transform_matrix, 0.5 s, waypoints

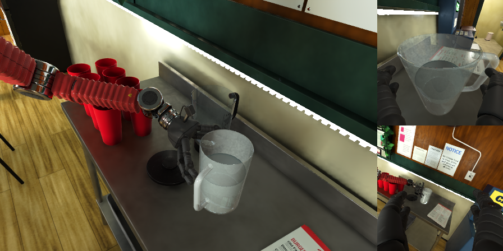R 455 -108 517, 13 99 -7, 92 -10 37, 126, tips 18 -74 147, 18 74 147, -18 74 147, -18 -74 147. L 440 568 140, 93 -11 -34, -12 -99 0, 126, tips 18 91 136, 18 -90 136, -18 -91 136, -18 90 136. Camera 630 83 638, -39 69 -60, 86 51 3
right matrix: -0.361 0.923 0.132 0.455 0.114 -0.097 0.989 -0.108 0.926 0.372 -0.070 0.517; gripper: 0.126; thumb: 0.018 -0.074 0.147; index: 0.018 0.074 0.147; middle: -0.018 0.074 0.147; ring: -0.018 -0.074 0.147
left matrix: 0.336 -0.120 0.934 0.440 -0.043 -0.993 -0.112 0.568 0.941 -0.003 -0.338 0.140; gripper: 0.126; thumb: 0.018 0.091 0.136; index: 0.018 -0.090 0.136; middle: -0.018 -0.091 0.136; ring: -0.018 0.090 0.136

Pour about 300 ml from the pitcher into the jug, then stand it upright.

right matrix: -0.362 0.923 0.132 0.455 0.114 -0.096 0.989 -0.108 0.925 0.373 -0.070 0.517
left matrix: 0.338 -0.118 0.934 0.464 -0.044 -0.993 -0.110 0.564 0.940 -0.004 -0.341 0.121; thumb: 0.018 0.079 0.144; index: 0.018 -0.079 0.143; middle: -0.018 -0.079 0.144; ring: -0.018 0.079 0.143
